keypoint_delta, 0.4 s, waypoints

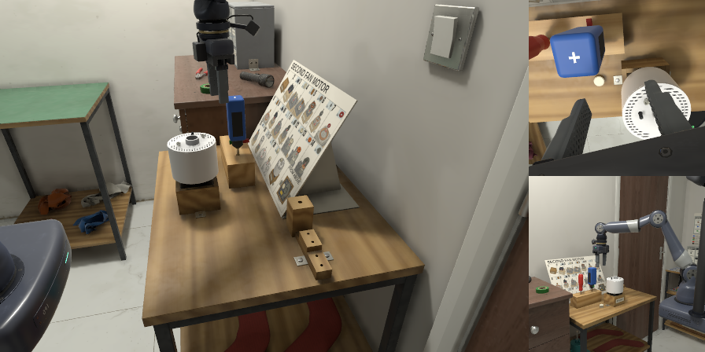R -106 219 763, 0 100 0, 42 0 -91, 56. Base. Camera 468, -1 50 87, 100 1 0

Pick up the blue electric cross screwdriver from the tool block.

R529493542514499506487499496 B500500500
